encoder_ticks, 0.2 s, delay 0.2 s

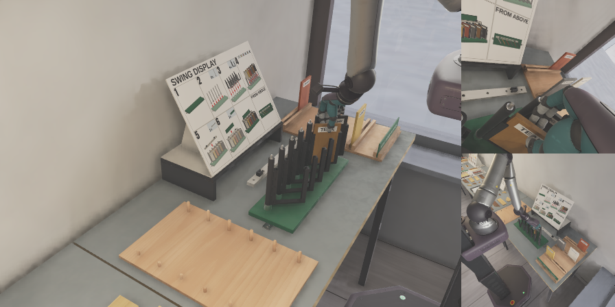R joints -31 62 -14 125 55 -32 19, 418 -2 163, 3 -4 -100, 68 -73 5, 17, tips 15 31 124, 24 63 125, 7 63 125, -10 41 65, -22 39 59. Torso joints 955. Base. Camera 31 1121 773, 47 -71 -53, -83 -56 1
1698,2752,1893,3469,2676,1686,2260,17,15,31,124,24,63,125,7,63,125,-10,41,65,-22,39,59,955,0,0,2048

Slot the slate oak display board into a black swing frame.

1692,2702,1872,3493,2686,1709,2230,17,15,30,124,24,63,125,7,63,125,-10,41,65,-21,39,59,955,0,0,2048
